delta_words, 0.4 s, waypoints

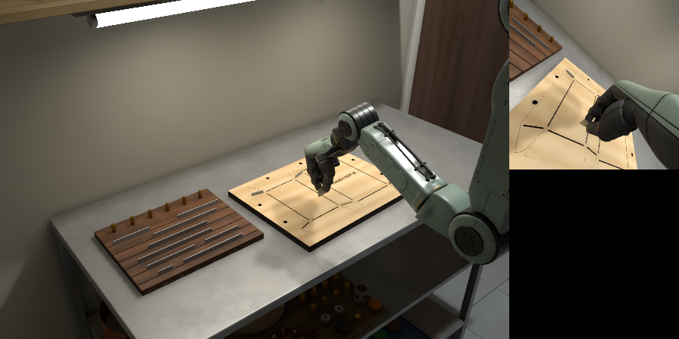R 174 710 1141, 13 99 8, -50 0 87, 0, tips 19 48 149, 31 64 150, 8 65 149, -14 51 67. Camera 798, 0 50 86, 100 1 0

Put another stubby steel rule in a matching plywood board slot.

R right 61 down 15 away 19 tipaway 1 cw 2 tipright 3t501510496i498495498m500497499r500500500
